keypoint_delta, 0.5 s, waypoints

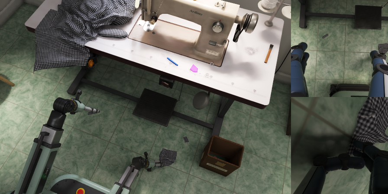R 79 1719 413, 48 87 11, 85 -49 20, 0, tips 0 28 104, 12 36 147, -12 36 147. L -320 1195 607, 18 88 43, 92 0 -38, 126, tips 0 75 145, 12 -74 147, -12 -74 147. Camera 1716, 0 87 49, 100 0 0

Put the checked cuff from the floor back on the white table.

R510459503437532486540479524t500429541i500501500m500501500 L500500500
